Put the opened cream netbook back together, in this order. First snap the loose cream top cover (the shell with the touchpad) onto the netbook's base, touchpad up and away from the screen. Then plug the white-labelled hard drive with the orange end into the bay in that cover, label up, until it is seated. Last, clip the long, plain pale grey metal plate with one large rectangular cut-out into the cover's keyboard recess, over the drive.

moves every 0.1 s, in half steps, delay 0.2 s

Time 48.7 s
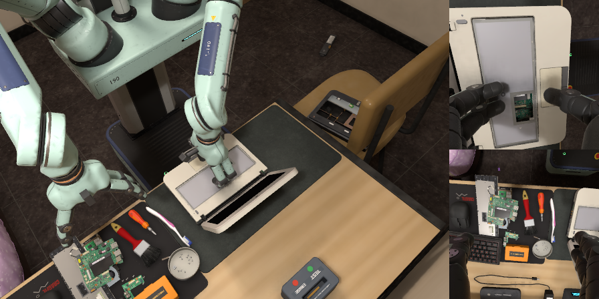C555 R419681336500600500577500564153t500408677i515590678m485590678e375578406 L470727393491599511439486578059t500541666i515459669m485459669e490615461

L502524501
L502526501
L499534504
L498536506i500497502
Li500495503m500495503
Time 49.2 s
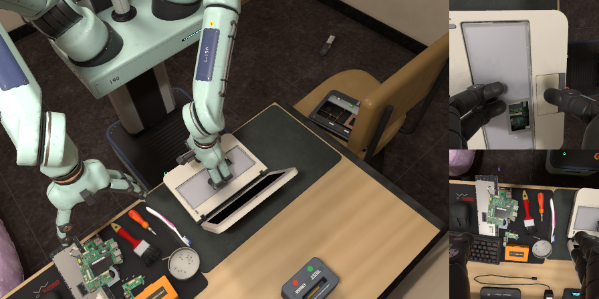C555 R419681337500600500577500564153t500408677i515590678m485590678e375577406 L469731392491599511439486578056t500541666i515463667m485463666e489617460

Lt500500501i500493505m500493505
Li500492506m500492506
Lt500501501i500491506m500491506
L495522509i500490506m500490506
L497508508i500489506m500489506
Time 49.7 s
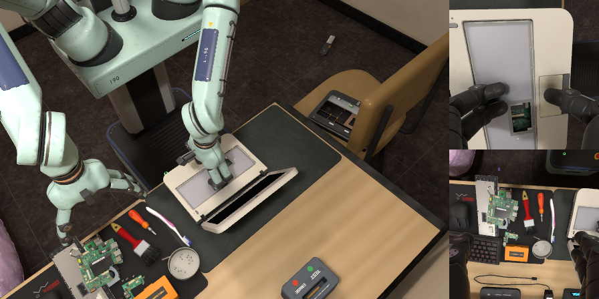C555 R419681337500600500577500564153t500408677i515590678m485590678e376578406 L469731392492599509438488578054t500541667i515464666m485464666e489617460

L498492506i500489505m500489506
L499476504i500489504m500490504
L499454504t500501503i500489506m500489506
L494432508t500505508i500496507m500495507
L491420511t500508508i500498505m500497505e504454521
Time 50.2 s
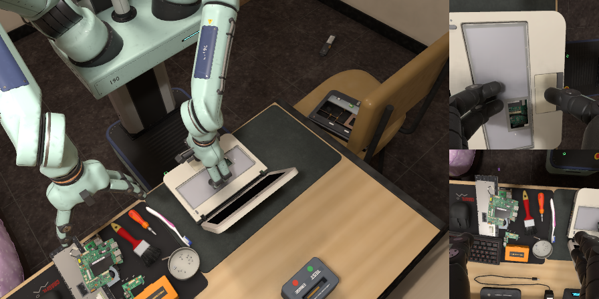C555 R419682336500600500577500564153t500408677i515590678m485590678e375578406 L468727393491599512439485578066t500542668i515453672m485453672e489613461

L490418513t500507505
L493424512t500505502m500501500
L491434511
L494448508
L495464506
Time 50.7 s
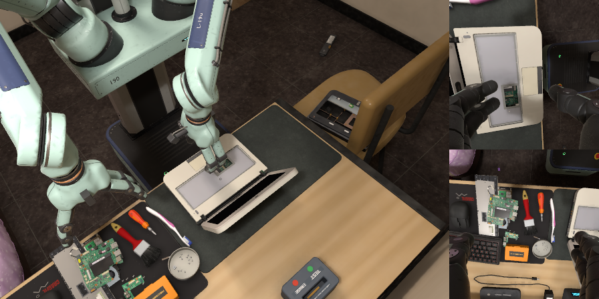C555 R419681337500600500577500564153t500408677i515590678m485590678e375578406 L466707396490599511439485578080t500551676i515449678m485449678e489600468

L498480503
L499492502
hold
hold
hold
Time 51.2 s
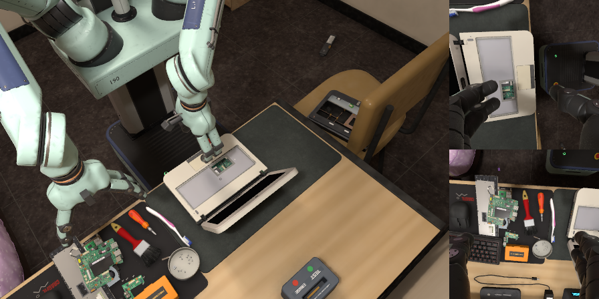C555 R419681337500600500577500564153t500408677i515590678m485590678e375578406 L465700397490599512439485578080t500552676i515449678m485449678e488597469

hold
hold
hold
hold
hold
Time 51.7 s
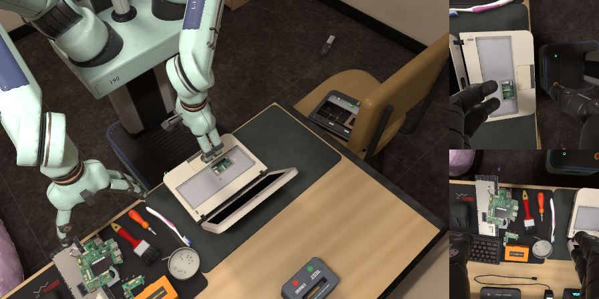C555 R419681337500600500577500564153t500408677i515590678m485590678e375578406 L465700397490599512439484578080t500552676i515449678m485449678e488597469

hold
hold
hold
hold
hold
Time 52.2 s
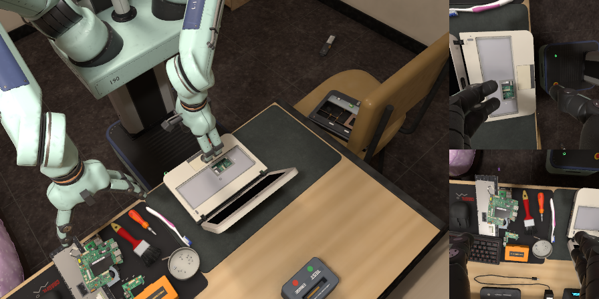C555 R419681337500600500577500564153t500408677i515590678m485590678e375578406 L465700397490599512439484578080t500552676i515449678m485449678e488597469

done
